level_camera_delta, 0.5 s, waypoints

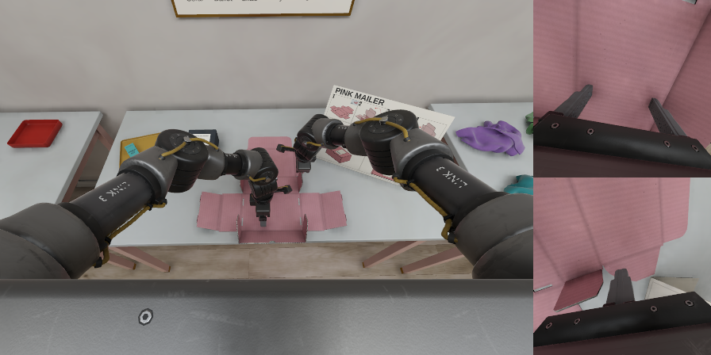R 131 771 527, 0 95 30, 0 -30 95, 0. L -12 815 346, 0 100 0, 1 0 -100, 99. Base. Head 0 59. Camera 830, 0 86 52, 100 0 0

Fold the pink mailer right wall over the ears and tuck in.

R500514496500500500501 L500508499500500500501
